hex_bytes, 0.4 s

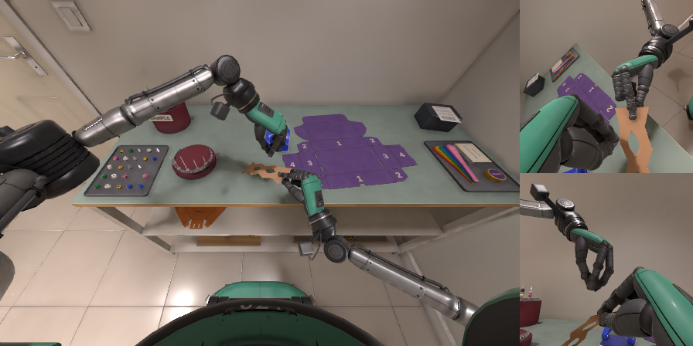R 63 398 295, -64 32 69, 20 -81 56, 0, tips 10 43 125, 17 50 125, 6 45 63, -10 43 56, -22 42 51. L 27 349 348, 0 100 -1, -99 1 17, 0, tips 13 -44 122, 22 -50 126, 4 -52 126, -12 -51 122, -27 -53 109. Base. Head 0 46. Camera 1303, 0 79 61, 100 0 0

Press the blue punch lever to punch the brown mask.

7FE801804800800800FFF8008008008008008008008008008008008008008008007FB801802800800800FFF8008008008008008008008008008008008008008008006EE7EC7FE800800
